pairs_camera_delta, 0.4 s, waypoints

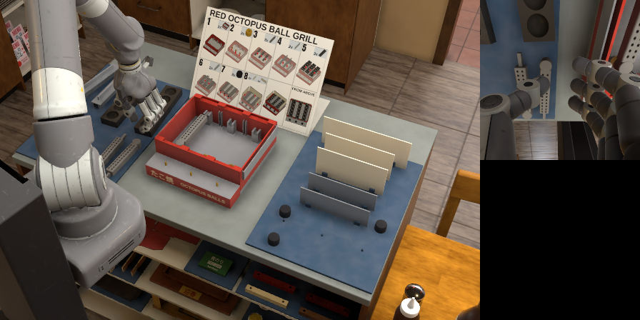R -285 -121 1761, 4 71 71, 89 29 -34, 27, tips 0 -26 176, 30 24 178, 0 25 178, -30 24 178. Base. Camera 2146, -1 -70 -72

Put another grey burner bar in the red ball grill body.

position x=-94 y=+42 z=+32 rotation rx=-2.4 ry=+2.2 rz=-4.3 grip=-1 thumb thumb_x=+0 thumb_y=+0 thumb_z=+0 index index_x=+0 index_y=+0 index_z=+0 middle middle_x=+0 middle_y=+0 middle_z=+0 ring ring_x=+0 ring_y=+0 ring_z=+0 | base forward=+0 left=+0 turn_left=+0.0
